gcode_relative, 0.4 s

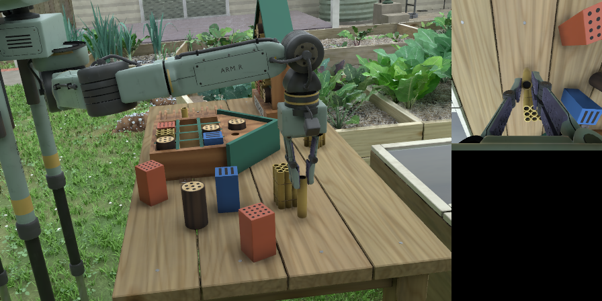R 740 -358 101, 0 0 -100, -100 -1 0, 18. Base. Camera 539 -1194 505, 6 93 -37, 99 -9 -7

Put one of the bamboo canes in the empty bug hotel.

G91 G1 X-8.6 Y30.3 Z74.2 A0.0 B0.0 C0.0 S0.0
